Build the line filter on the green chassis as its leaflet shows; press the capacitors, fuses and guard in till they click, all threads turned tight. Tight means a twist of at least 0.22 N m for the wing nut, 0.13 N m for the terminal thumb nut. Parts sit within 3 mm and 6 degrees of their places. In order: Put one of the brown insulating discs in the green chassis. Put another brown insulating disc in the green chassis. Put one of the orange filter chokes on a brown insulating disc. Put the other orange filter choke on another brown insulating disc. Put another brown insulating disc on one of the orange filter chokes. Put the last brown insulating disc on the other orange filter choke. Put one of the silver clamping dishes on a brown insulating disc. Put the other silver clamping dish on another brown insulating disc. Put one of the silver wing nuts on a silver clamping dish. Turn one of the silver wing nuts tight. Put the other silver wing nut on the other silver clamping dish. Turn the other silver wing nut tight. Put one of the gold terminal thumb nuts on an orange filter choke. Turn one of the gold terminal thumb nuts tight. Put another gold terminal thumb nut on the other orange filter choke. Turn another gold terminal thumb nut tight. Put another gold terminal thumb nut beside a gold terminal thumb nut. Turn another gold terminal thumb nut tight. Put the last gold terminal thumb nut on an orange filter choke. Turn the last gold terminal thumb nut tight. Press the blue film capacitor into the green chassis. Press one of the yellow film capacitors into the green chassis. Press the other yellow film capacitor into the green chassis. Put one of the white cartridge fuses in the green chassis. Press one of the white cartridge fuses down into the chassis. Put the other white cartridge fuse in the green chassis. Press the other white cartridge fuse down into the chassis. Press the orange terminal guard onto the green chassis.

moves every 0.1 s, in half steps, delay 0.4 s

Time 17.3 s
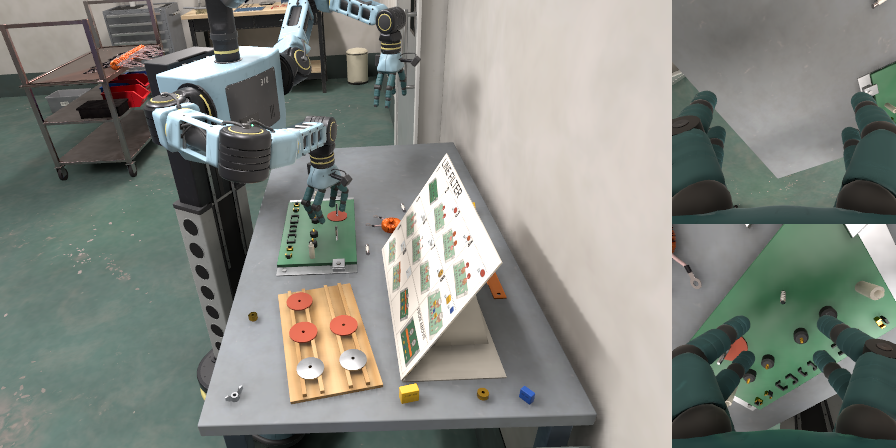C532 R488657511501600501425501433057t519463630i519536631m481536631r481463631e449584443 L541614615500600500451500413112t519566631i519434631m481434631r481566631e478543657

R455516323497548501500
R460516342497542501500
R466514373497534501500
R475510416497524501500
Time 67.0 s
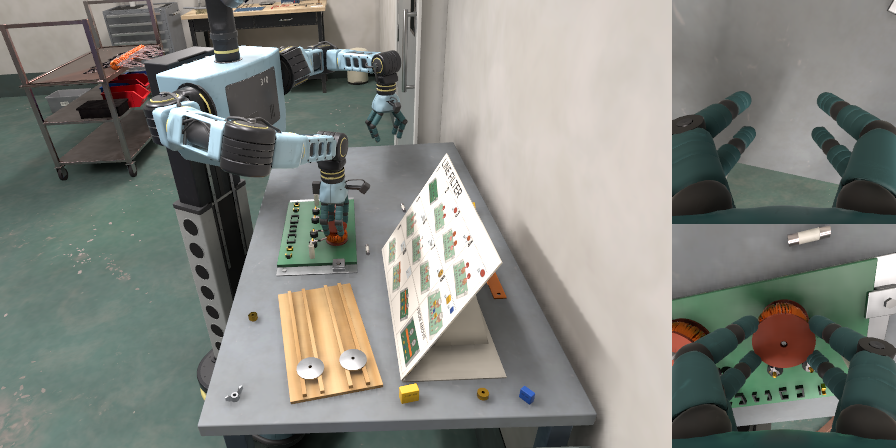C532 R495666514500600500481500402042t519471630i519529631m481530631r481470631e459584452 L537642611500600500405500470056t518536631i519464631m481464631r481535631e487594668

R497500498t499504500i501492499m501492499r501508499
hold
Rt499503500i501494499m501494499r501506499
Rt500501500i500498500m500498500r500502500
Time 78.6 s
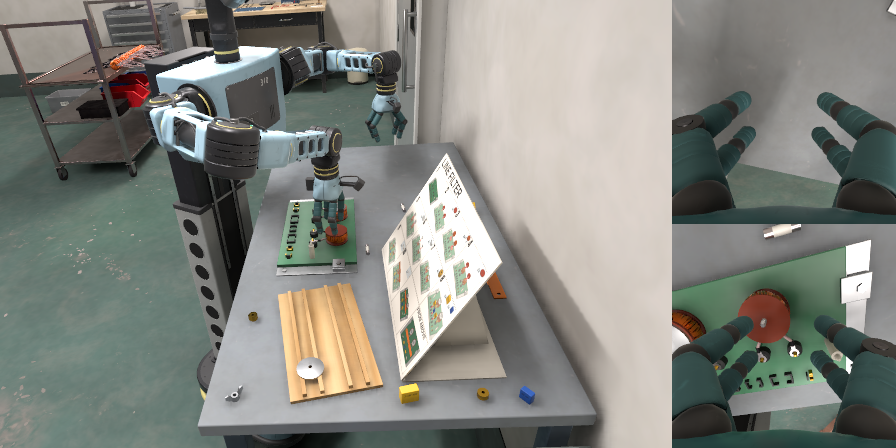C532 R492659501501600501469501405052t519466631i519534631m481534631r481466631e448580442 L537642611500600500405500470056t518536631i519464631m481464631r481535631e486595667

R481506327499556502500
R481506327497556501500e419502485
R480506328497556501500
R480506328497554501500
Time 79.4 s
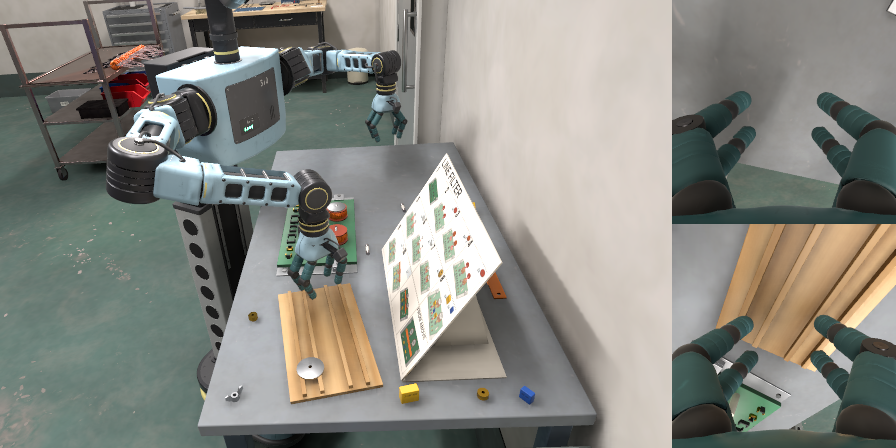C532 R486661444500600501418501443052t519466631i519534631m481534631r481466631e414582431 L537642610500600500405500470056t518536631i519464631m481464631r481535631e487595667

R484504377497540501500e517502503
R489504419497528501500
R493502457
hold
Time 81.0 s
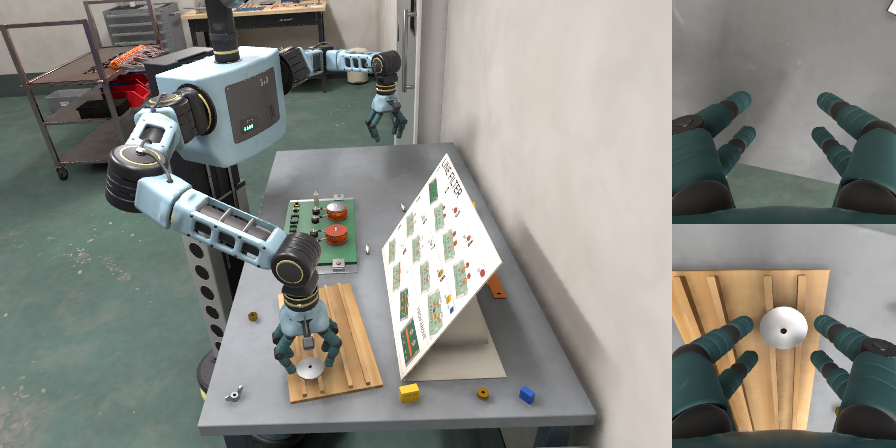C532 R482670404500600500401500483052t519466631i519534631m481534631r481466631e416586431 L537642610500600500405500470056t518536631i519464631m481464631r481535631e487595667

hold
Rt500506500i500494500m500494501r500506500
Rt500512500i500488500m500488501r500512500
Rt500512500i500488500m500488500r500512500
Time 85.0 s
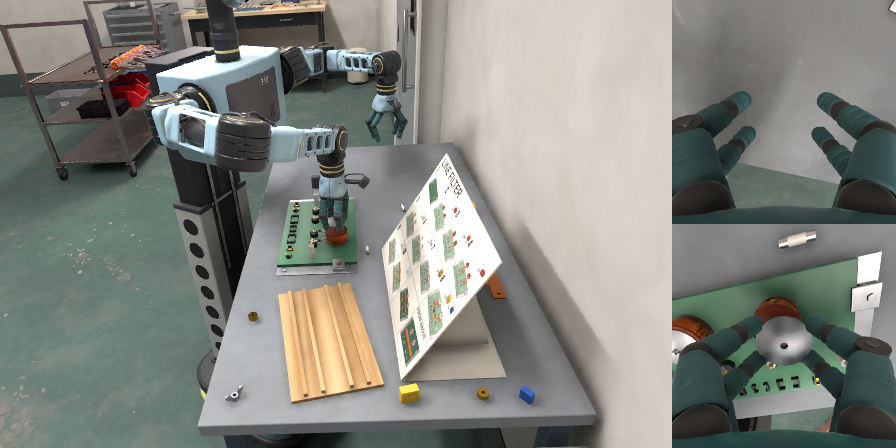C532 R495661513500600499481499402035t519475630i519526631m481526631r481475630e459581451 L537642611500600500405500470056t518536631i519464631m481464631r481535631e487594667

hold
hold
R497500498
R498502496
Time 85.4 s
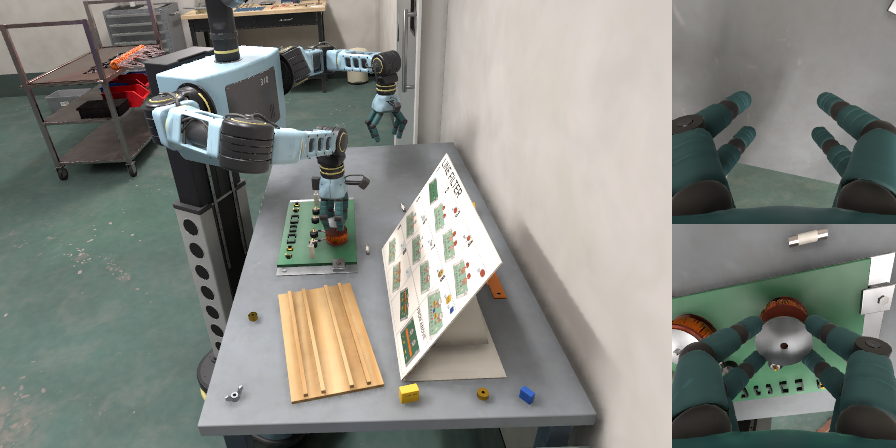C532 R495662514500600500481500402035t519475630i519526631m481526631r481475630e459581451 L537642611500600500405500470056t518536631i519464631m481464631r481535631e487594667

hold
R497500498
hold
hold
hold
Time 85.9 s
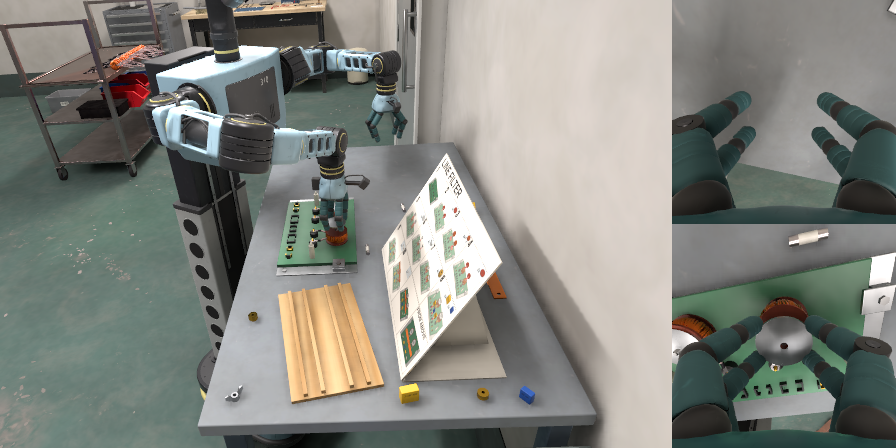C532 R495662514500600500481500402035t519475630i519526631m481526631r481475630e459582451 L537642611500600500405500470056t518536631i519464631m481464631r481535631e487594667

R498502499
R498506499
R498510499
R497510501
R497510501
R497510501
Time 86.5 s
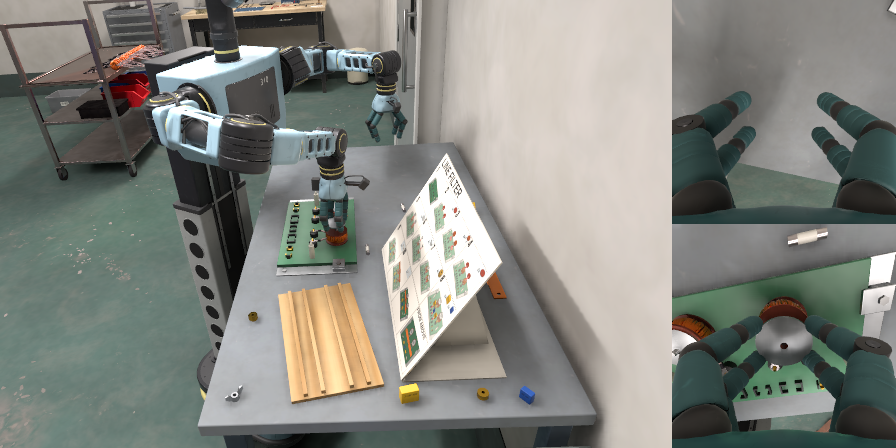C532 R495662513500600500481500402035t519475630i519526631m481526631r481475630e459582451 L537642611500600500405500470056t518536631i519464631m481464631r481535631e487594667

R498512499
R498510499
R498508499
hold
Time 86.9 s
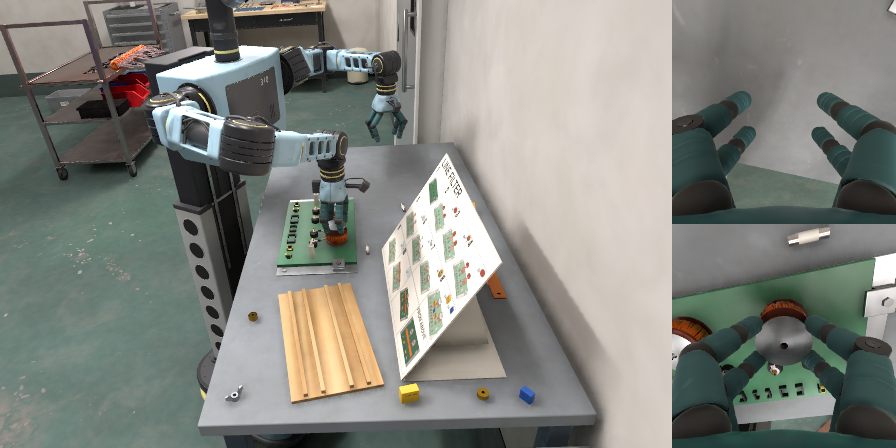C532 R495664514500600500481500402035t519475630i519526631m481526631r481475630e459583451 L537642611500600500405500470056t518536631i519464631m481464631r481535631e487594667

hold
R497500498
hold
Rt500503499i500495499m500495499r500505499
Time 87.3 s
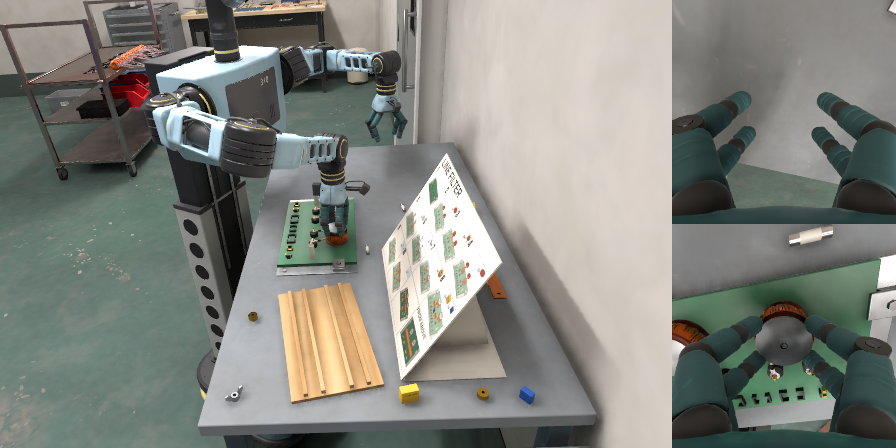C532 R495666514500600500481500402035t519475630i519526631m481526631r481475630e459584452 L537642611500600500405500470056t518536631i519464631m481464631r481535631e487594667

Rt500501500i500498500m500498500r500502500
Rt500499500i500501500m500501500r500499500
Rt500497500i500503500m500504500r500497500
Rt500495500i500505500m500505500r500495500
Rt500494500i500507500m500507500r500494500
Ri500505500
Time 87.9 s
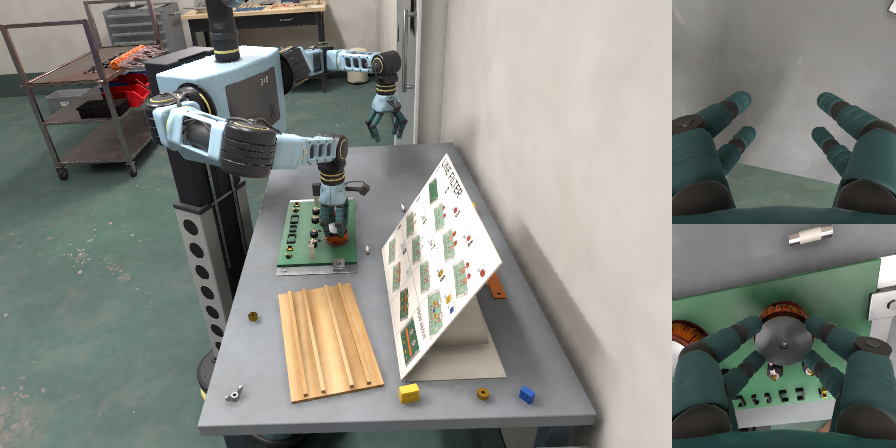C532 R495666514500600500481500402036t519474631i519526631m481526631r481474631e459584452 L537642611500600500405500470056t518536631i519464631m481464631r481535631e487594667

Rm500503500
R497496498t500506500i500494500m500494500r500506500
R494478487500506500500t500511500i500488500m500488500r500512500
R486460469500516500500t500511500i500488500m500488500
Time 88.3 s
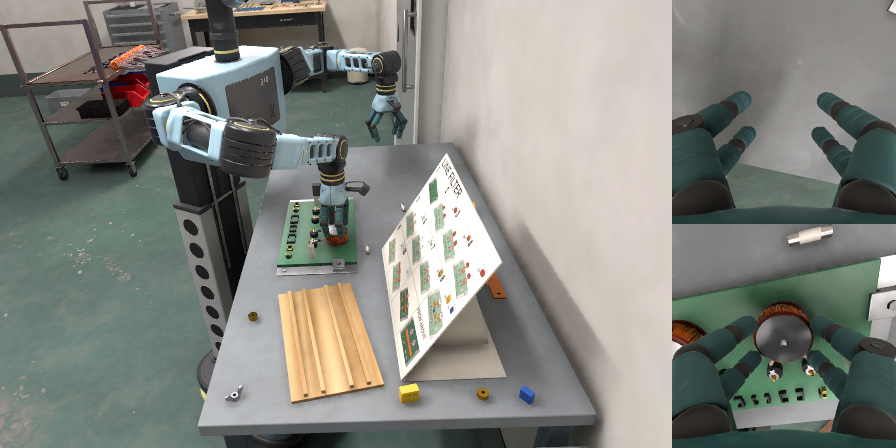C532 R495666513500600500481500402048t519468631i519532631m481532631r481468631e459584451 L537642611500600500405500470056t518536631i519464631m481464631r481535631e487594667

R469454426500538500500t500508500r500508500
R452462384500560500500t500503500i500495499m500495499r500505499
R439478351500578500500t500503500i500496500m500496500r500503500
R433490338499584502500t500501500i500497500m500497500r500502500
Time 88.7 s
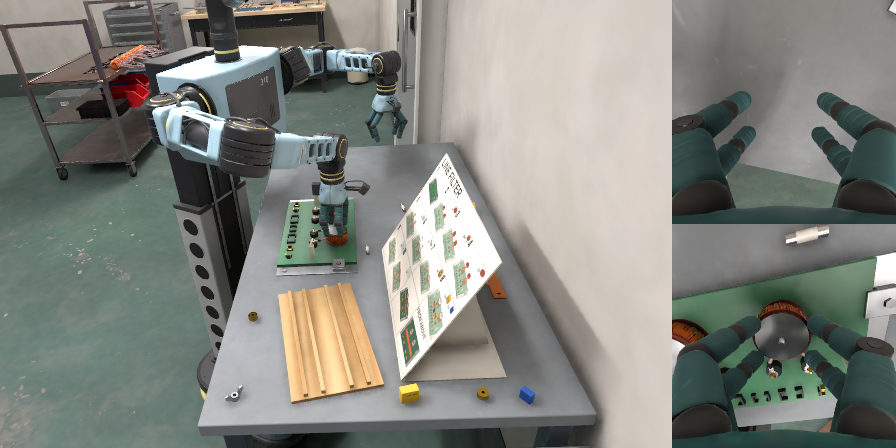C532 R495663512500600500478500402031t519477631i519524631m481524631r481476631e457582450 L537642611500600500405500470056t518536631i519464631m481464631r481535631e487594667

R433498333499586502500t500504499i500493498m500493498r500507498
R435500334499586502500t500501500i500499500m500499500r500501500e340502460
R435500334499588502500t500503500i500495499m500495499r500505499
R432500335499588502500t500499501i500500501m500500501r500499501
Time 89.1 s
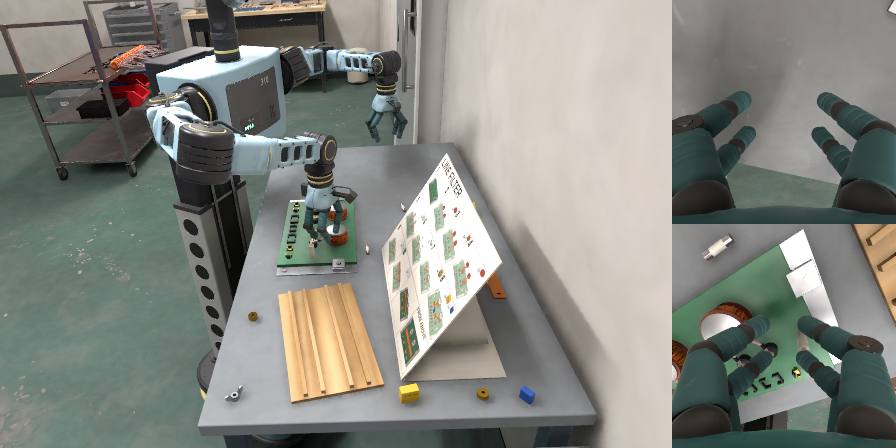C532 R486658490501600501442501419021t519481631i519518631m481518631r481481630e436580436 L537642610500600500405500470056t518536631i519464631m481464631r481535631e486594667

R431502334499588502500t500503499i500495499m500495499r500505499
R432500332499588502500t500500501i500503501m500503501r500498501
R433500333496586502500
R434500332496586502500
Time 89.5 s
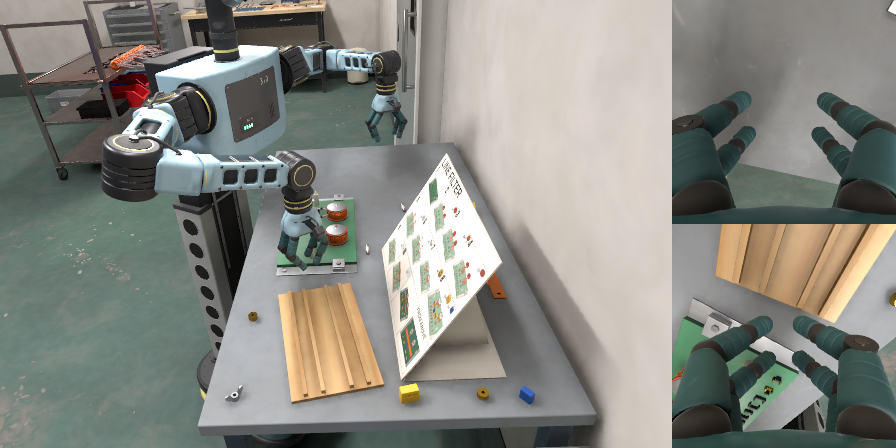C532 R476658462501600501410501457015t519483631i519514630m481514630r481485630e408581430 L537642611500600500405500470056t518536631i519464631m481464631r481535631e486594667

R433500333496586502500t500499500
R433500333499588502500
R432502335499588502500
R435508341497584501500
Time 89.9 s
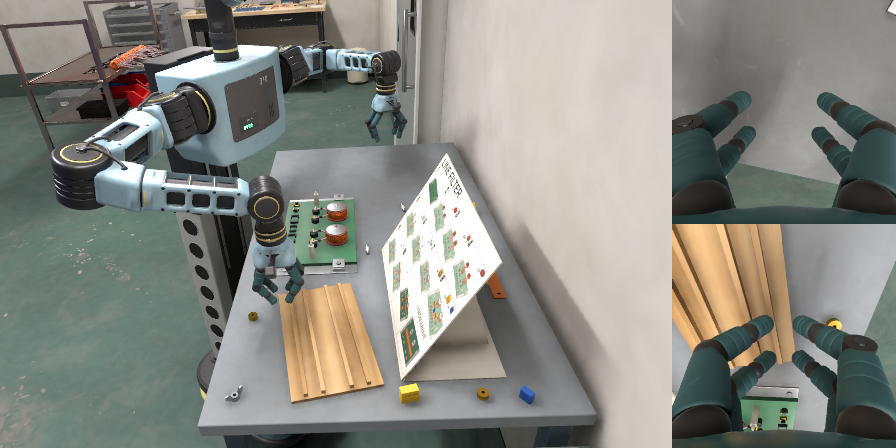C532 R464658433501600501400501507017t519483631i519516631m481516631r481484631e390584433 L537642610500600500405500470056t518536631i519464631m481464631r481535631e487594667

R448520372497566501500
R464530412496546502500
R479526453496524502500
hold
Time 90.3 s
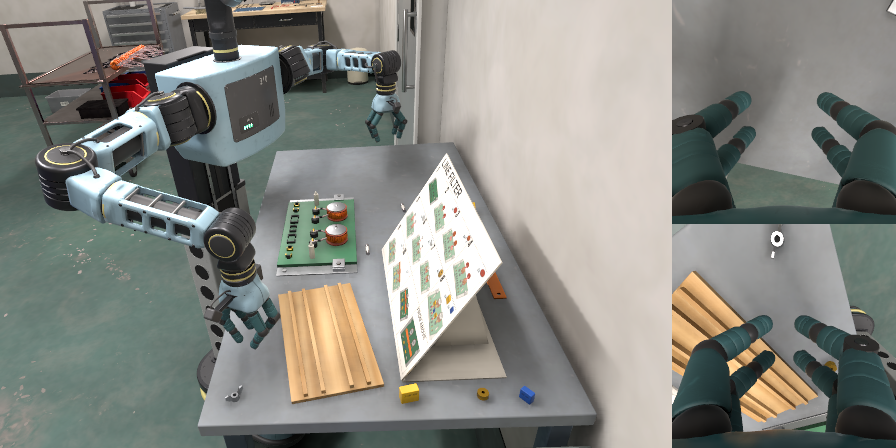C532 R454659405500600502417499555018t519483631i519517631m481517631r481483631e386585435 L537642610500600500405500470056t518536631i519464631m481464631r481535631e487594667

R496504495
hold
hold
hold
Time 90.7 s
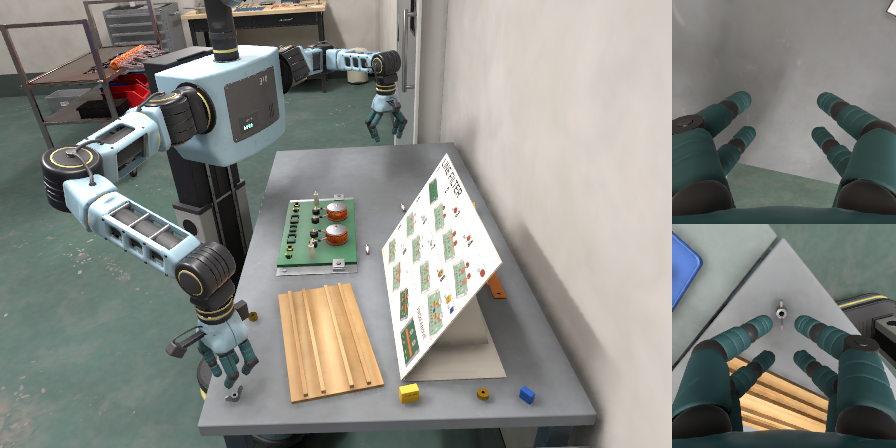C532 R449663394500600501429499571018t519483631i519517631m481517631r481483631e388585434 L537642610500600500405500470056t518536631i519464631m481464631r481535631e487594667

hold
hold
R501498503
hold
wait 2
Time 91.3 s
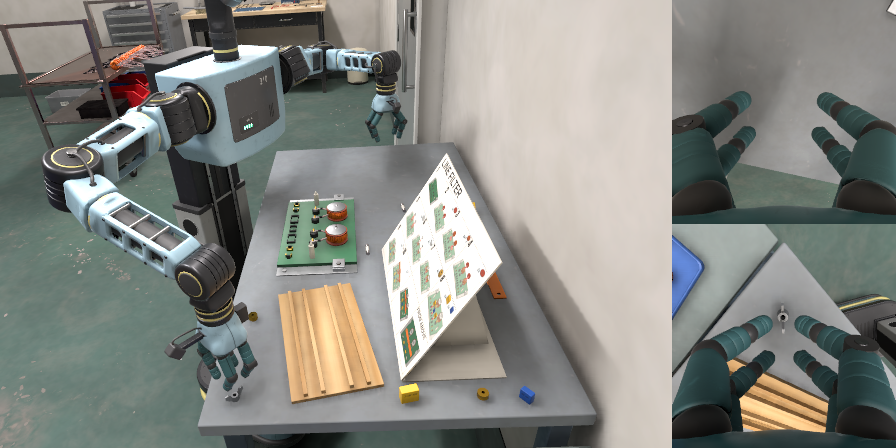C532 R449663394499600500429500571018t519483631i519517631m481517631r481483631e388585434 L537642610500600500405500470056t518536631i519464631m481464631r481535631e487594667

R499516502
R499534502
R499552502
R500556500
R500548500
R499532502
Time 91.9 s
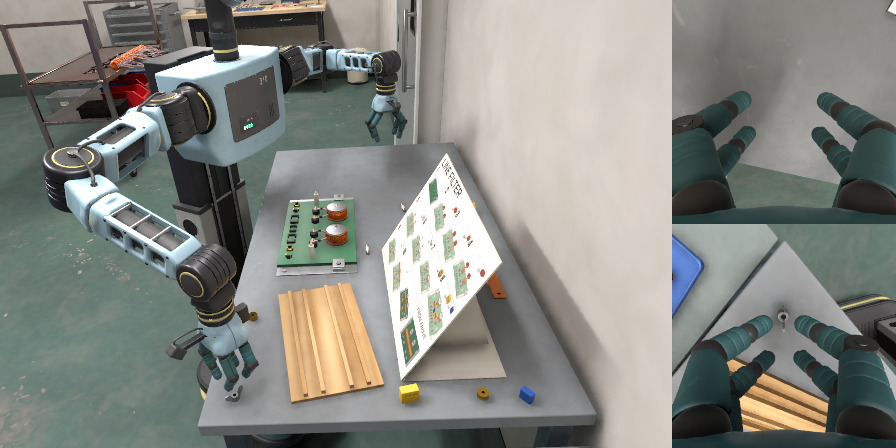C532 R449665394499600500429500571018t519483631i519517631m481517631r481483631e389585434 L537642610500600500405500470056t518536631i519464631m481464631r481535631e487594667

R497516501
hold
hold
Rt500505500i500495500m500496500r500504500
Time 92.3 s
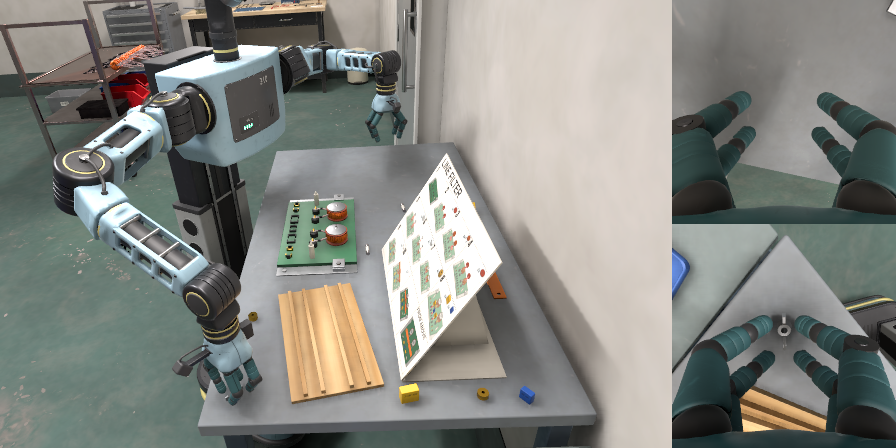C532 R449674394499600500429499571018t519483631i519517631m481517631r481483631e392587433 L537642610500600500405500470056t518536631i519464631m481464631r481535631e487594667

hold
Rt500505500i500495500m500496500r500504500
Rt500505500i500495500m500496500r500504500
Rt500505500i500495500m500496500r500504500
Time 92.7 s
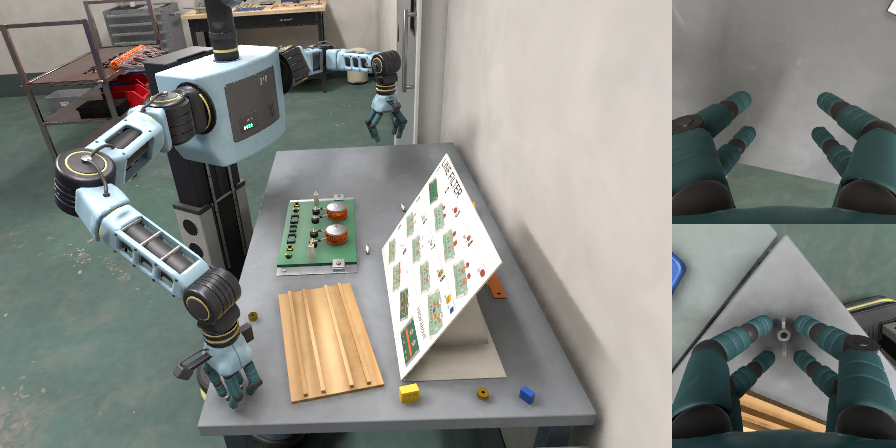C532 R449675394499600500429500571016t519484631i519516631m481516631r481484631e392587433 L537642610500600500405500470056t518536631i519464631m481464631r481535631e487594667

Rt500505500i500495500m500496500r500504500
Rt500505500i500495500m500496500r500504500
Rt500501500i500500499m500496501r500504501
R499500502t500500499i500500499m500496500r500504500
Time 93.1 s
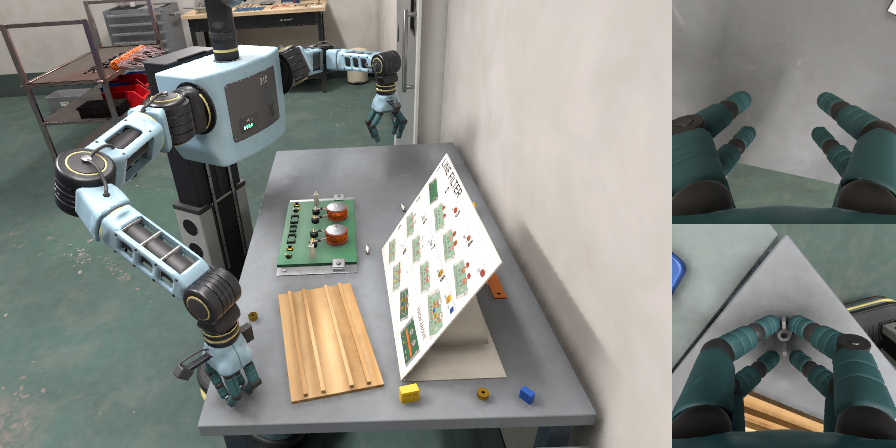C532 R449675394499600500429500571003t519491631i519510631m481511631r481489631e392587433 L537642610500600500405500470056t518536631i519464631m481464631r481535631e487594667

Rt500504498i500495498m500498499r500502499
Rt500508497i500488496m500493496r500507496
Rt500510497i500486495m500490495r500509495
Rt500509496
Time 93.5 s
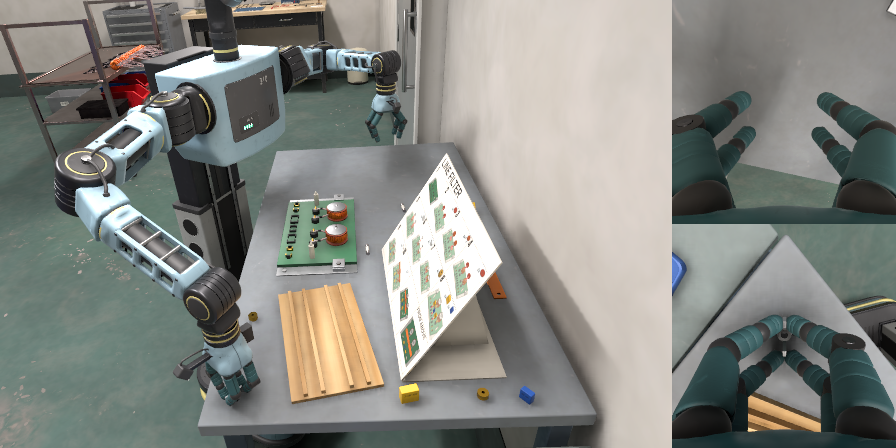C532 R449675394499600500429500571002t519492632i519510631m481507632r481493631e392587433 L537642610500600500405500470056t518536631i519464631m481464631r481535631e487594667

Ri500486494m500493497
Rm500492496
hold
hold
